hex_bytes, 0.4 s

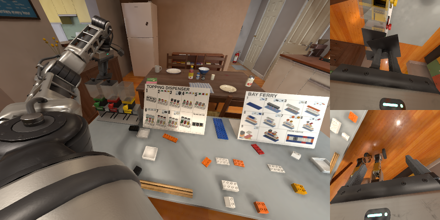R 347 318 -107, 0 100 0, 71 0 -71, 110. L -333 204 595, -33 94 8, -22 0 -98, 20. Base. Head 45 38. Camera 579, 0 61 79, 100 0 0

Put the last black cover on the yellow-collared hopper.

80080080080080080000090A6F97A28B18059EFFFF800800800800800
